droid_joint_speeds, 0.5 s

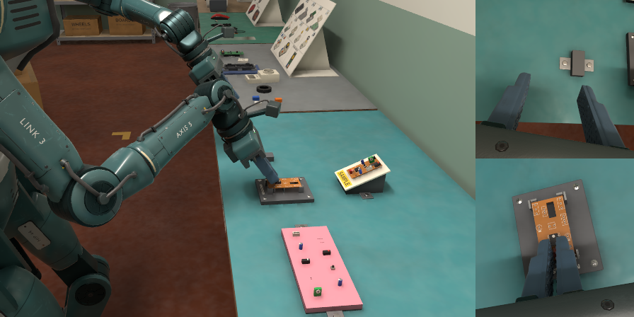R joints 24 0 -38 87 -10 -83 -133, 534 -44 43, 55 -8 -83, -14 -99 0, 6. L joints 63 53 -82 116 -140 62 56, 502 170 133, 57 -17 -81, -28 -96 1, 50. Torso joints 451. Base. Camera 279 -791 494, 21 86 -46, 97 -23 1

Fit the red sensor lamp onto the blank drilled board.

[-0.01, 0.00, -0.01, -0.07, 0.00, 0.07, 0.02, 1.00, 0.00, 0.00, 0.00, -0.01, 0.01, 0.00, -0.01, 0.55, 0.000, 0.000, 0.000, 0.000]
